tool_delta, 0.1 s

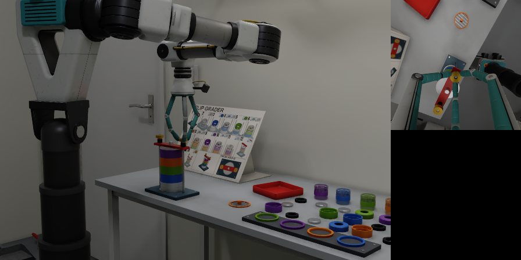R -43 277 1718, 0 100 0, -77 0 -63, 24, tips 0 -19 199, 16 9 199, -17 8 199. Base. Camera 1283, 0 14 99, 100 1 0

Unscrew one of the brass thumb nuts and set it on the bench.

R499500499500500432485t500510497i488492496m513494496
